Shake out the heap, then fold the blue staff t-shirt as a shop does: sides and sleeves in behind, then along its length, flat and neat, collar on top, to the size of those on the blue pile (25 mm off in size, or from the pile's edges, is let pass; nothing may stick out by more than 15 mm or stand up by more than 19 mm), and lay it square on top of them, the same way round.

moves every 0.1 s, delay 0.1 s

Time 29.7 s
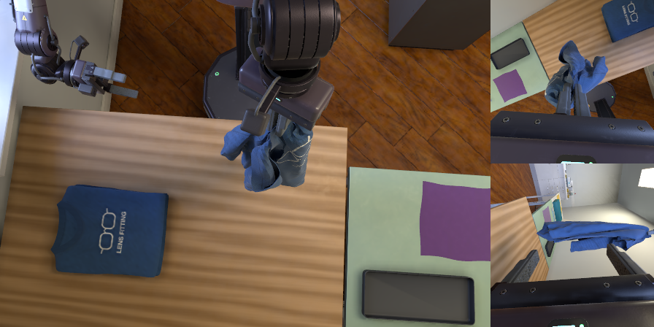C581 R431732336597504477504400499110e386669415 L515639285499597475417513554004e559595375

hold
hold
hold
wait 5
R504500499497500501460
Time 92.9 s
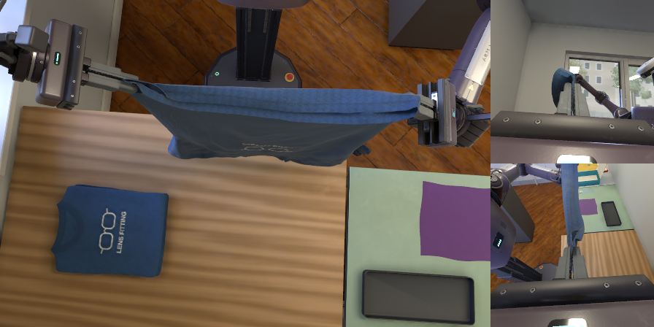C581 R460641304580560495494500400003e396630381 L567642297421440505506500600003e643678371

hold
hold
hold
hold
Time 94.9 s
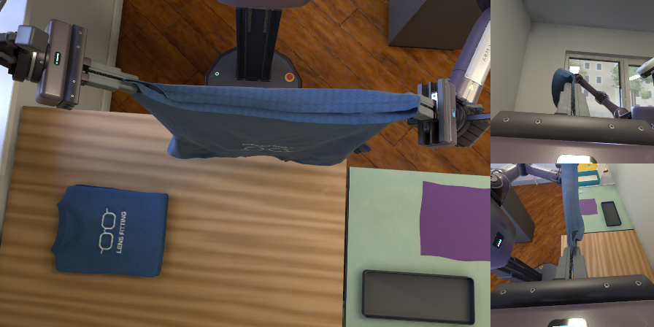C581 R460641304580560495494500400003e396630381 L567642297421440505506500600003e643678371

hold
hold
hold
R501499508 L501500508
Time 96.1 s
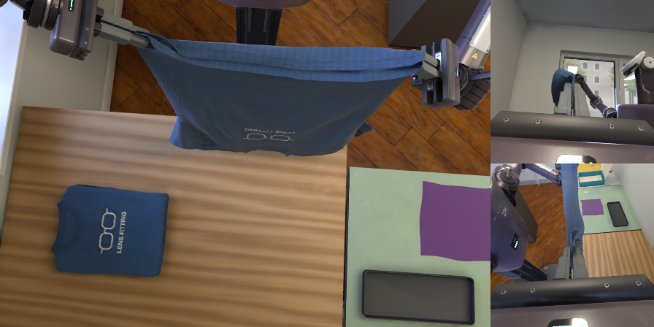C581 R464640322580560495493500400003e389641390 L571643316420440504505500600003e646667385

R506499530 L506502530e500488520
R505498529e495517504 L506501529e500496524
R505498528 L505500527e499502524
R505499527 L505501526e498504525
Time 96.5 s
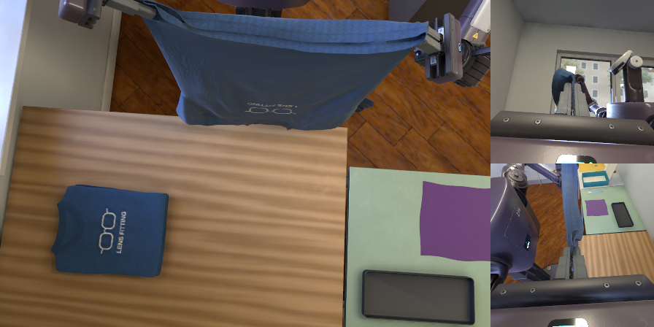C581 R467640336580560495494500400003e387649393 L574644330420440504505500600003e646661395

R506498528 L506502528500500499500e497505531
R505498525 L505502526e496505529
R504499521e498511502 L504501520e496505521
R502499513e498508498 L502500512e498504512
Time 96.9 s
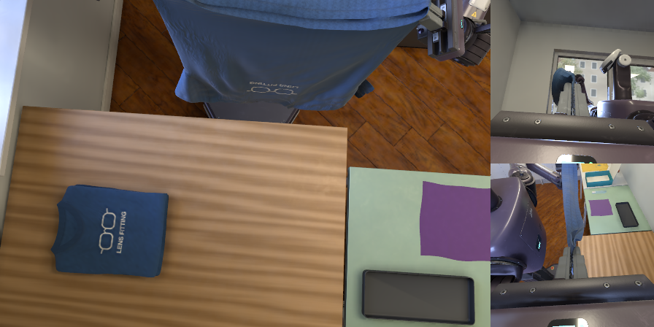C581 R470639347580560495494500400003e385654397 L576645341420440504505500600003e645663408

Re499502499 L501500504
hold
L500500500
hold
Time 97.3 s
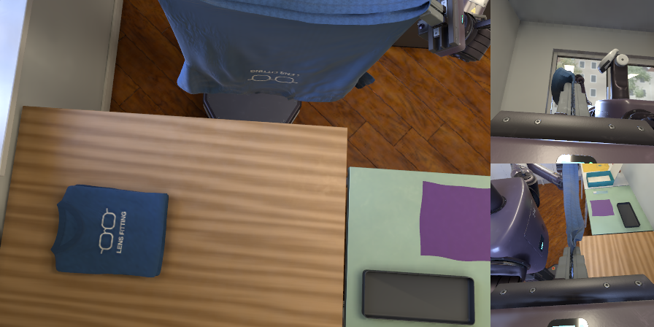C581 R470639349580560495494500400003e385656397 L577645342420440504505500600003e644664411

R500500503
R500503503e499505500 L500503503e501504499
R500508502e500509500 L500508502e501510499
R499512501e500513500 L500512500e501514499
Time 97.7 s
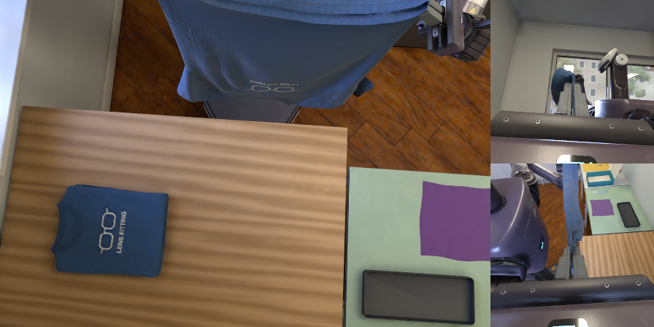C581 R470640349580560495494500400003e385657397 L577646343420440504505500600003e644664411

R499515501e500517499 L500516500e501517500
R500519501e500521499 L500520501e500522500
R500524502e500524500 L500523502e500525499
R500527502e499527502 L500526502e501524498
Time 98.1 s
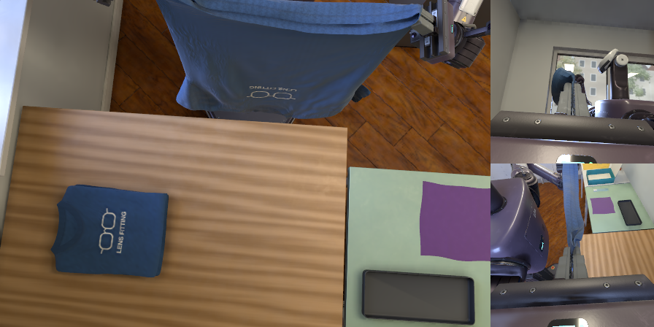C581 R470648349580560495494500400003e385664397 L576654342420440504506500600003e644672411

R500528502e499527502 L500528502e501523496
R499523501e500524500 L500524502e501522498
R499521501e500522500 L500522502e500522499
R500521502e500522500 L500521502e500523499
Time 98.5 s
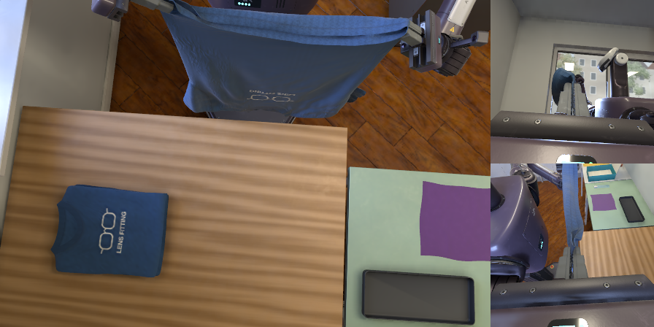C581 R470661349580560495494500400003e385676397 L577667343420440504506500600003e644682411

R500521502e500522499 L500521501e500523499
R500521501e500522499 L499521501e500523499
R500521501e500522500 L499521502e500523499
R499521501e500522500 L500521502e500522499
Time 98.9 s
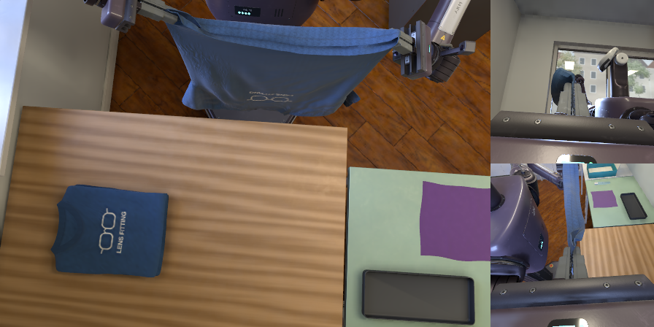C581 R470671349580560495494500400003e385686397 L576677343420440504506500600003e644692411

R499521502e500522500 L500521501e500522499
R500521502e500522499 L500521501e500523499
R500522502e500523500 L500522502e500523499
R500521501e500522500 L500521502e500523499
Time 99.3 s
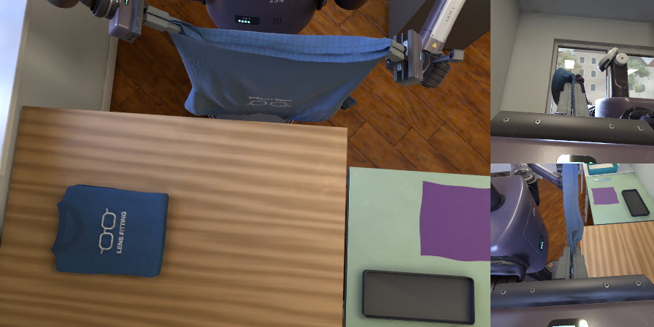C581 R470681349580560495494500400003e385696397 L576687343420440504506500600003e644702411

R500521501e500522500 L500521501e500523499
R500521501e500522499 L500522501e500523499
R499522501e500523500 L500522501e500523499
R499522502e500523500 L500521502e500522499
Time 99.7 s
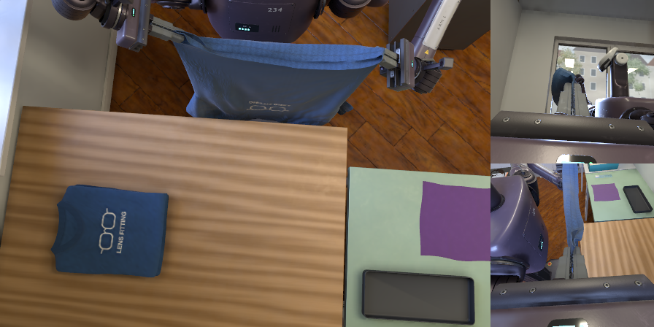C581 R470691349580560495494500400003e385706397 L576697343420440504506500600003e644713411

R500521502e500523500 L500521502e500522499
R500520501500500500500e500521499 L500521502e500523499
R500518501e500520498 L500519501e500523500
R500514501e501517498 L500514501e500522502
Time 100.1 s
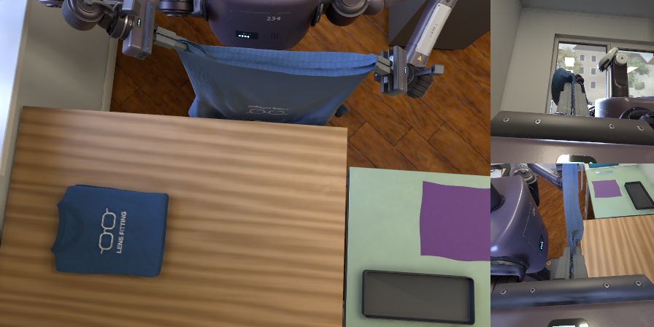C581 R470699349580560495494500400003e385716397 L576705343420440504506500600003e644722411

R500510502e500512499 L500510501e501515502
R500505502e500505499 L500505501e500506500
Le501501499
hold
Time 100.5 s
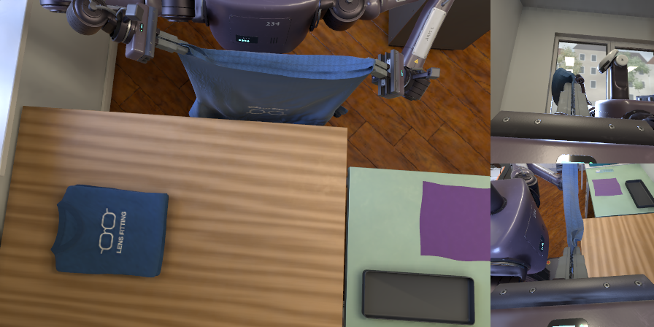C581 R470704349580560495494500400003e385721397 L576710343420440504506500600003e644729412

hold
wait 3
L500500502
hold
hold
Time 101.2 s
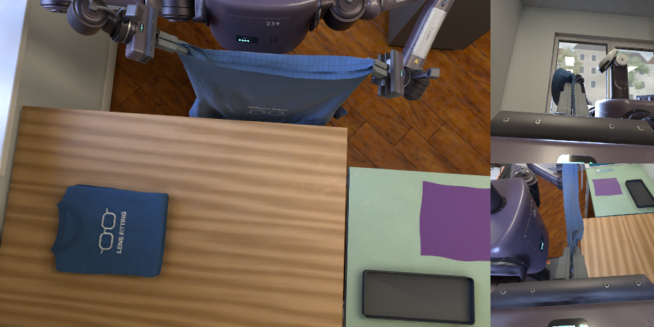C581 R470704349580560495494500400003e385721397 L576710343420440504506500600003e644729412

hold
hold
hold
hold
R499507500500501500500 L500507499501500499500e500503499
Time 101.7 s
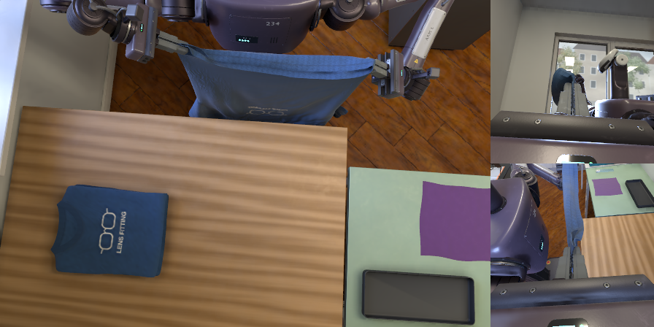C581 R470704349580560495494500400003e385721397 L576710343420440504505500600003e644729412

R499515497501502500500 L500515497503500498500e500506501
R499522494502503499500 L499523496505500497500e500508503
R499528492502504499500 L499528494507499496500e499508507
R498530490503505500500 L499530492508499495500e499506506
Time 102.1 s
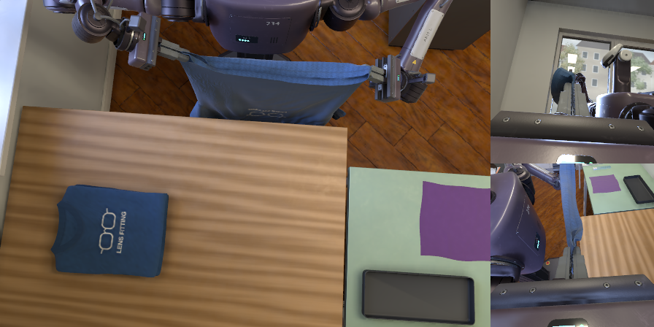C581 R470710347580560494491502400003e384725399 L576717341419442502505495600003e644731412

R498529489503506500500 L500531491507499495500e501501498
R498529488502505500500 L500530490507499495500e502497494
R498528488502505500500 L499529489508500495500
R499528487503505500500 L499528489508500495500
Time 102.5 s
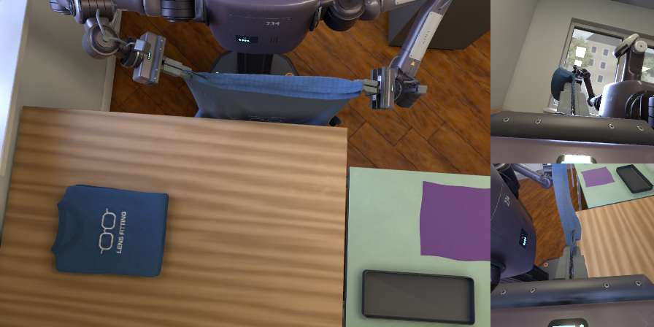C581 R469724342580559490484506401003e384732402 L576730337415448494503483599003e644732412

R498527487503505500500 L499527489508499495500
R498526487502505500500 L499526488508499495500
R498526486502506500500 L500525488507499495500
R498525485502506500500 L500524487508498495500
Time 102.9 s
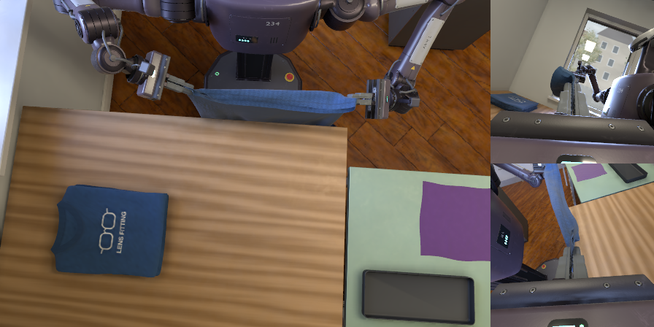C581 R469738335579560486476511404003e384736405 L576744330411456487501470595003e645731408

R498525484502506500500 L499524486509497494500
R498525483503506499500 L499524486510497493500
R498524482503506499500 L499523485510496492500
R498524480502506500500 L499523484509496492500
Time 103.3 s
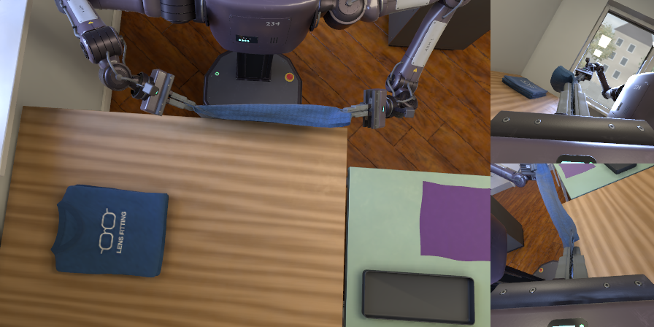C581 R469749327578559482467515407003e385736406 L575755324408467477494456590003e646729405

R498524480502507500500 L499523483509496493500
R498523479502507500500 L499522481510496493500
R498522478502506500500 L499521481510497493500
R498522478502506499500 L499519480510497493500
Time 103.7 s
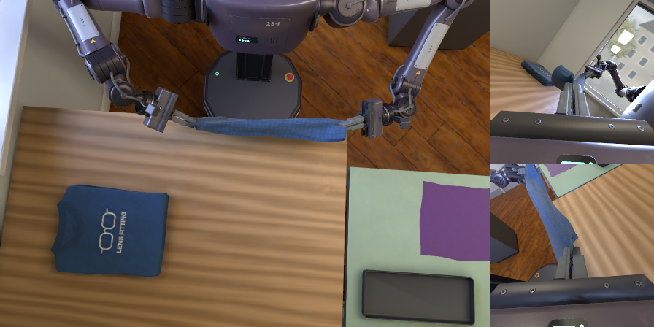C581 R468760317577560477459519411003e384734403 L575765315407481468483445582003e646727403

R498521477502507499500 L499518480510496492500
R497519477503507500500 L499518480510496492500
R497518477503506500500 L499517479509496493500
R498517476503507499500 L499515478509496493500
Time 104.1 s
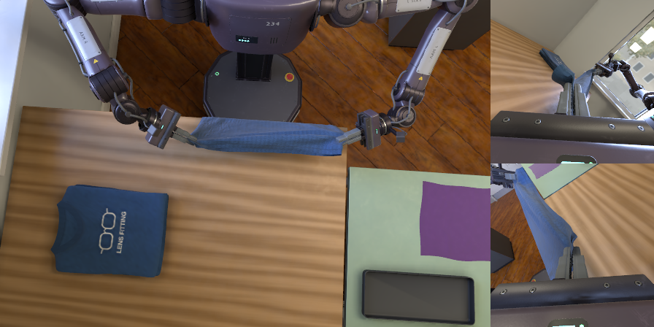C581 R467770306575561473451523416003e384731397 L574774306408496462473436572003e646728399

R498516476503508498500 L499514478509495493500
R497515476504509498500e502492483 L499513478508494493500
R497514475504510497500e503491482 L498513477507494493500
R498513474504510497500 L498513476507493493500
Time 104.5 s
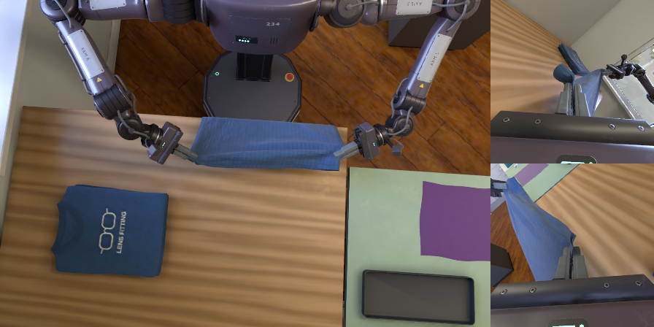C581 R467778295573560467442530424003e385728389 L574781295411511455461430560003e647729395

R498515474505510497500 L499512475508493493500
R497514473505510497500 L499511474508494493500
R497512473505510497500 L498511473508494493500
R497511472505510497500 L498510473508493493500
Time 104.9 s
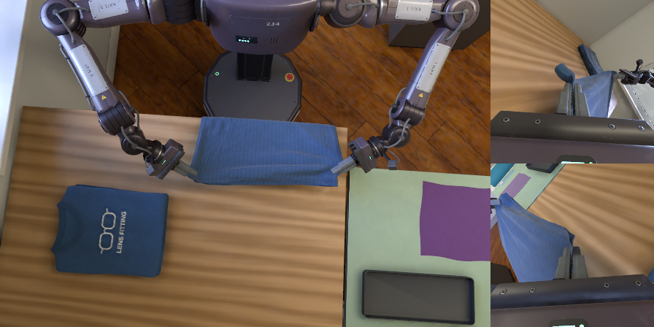C581 R466784282570560461433538437003e387726380 L573786283418526449449428547003e647732389

R497511472505510497500 L498509473507493493500
R498510471504510497500 L499509471507494493500
R498510470504510498500 L498509471508494493500
R497509470505510498500e512498475 L498507470508493493500
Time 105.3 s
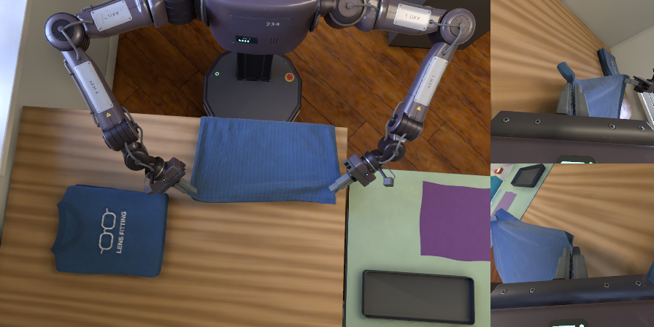C581 R465790269567560456426546450003e390726370 L572791270426540446437430533003e646736379

R497507471505510497500e512499476 L498506471507493493500e492505470
R498505476503508497500e510501481 L498504476505495494500
R498504484502506498500e508501486 L499502483504497496500
R498502493e505501492 L500502493503498498500
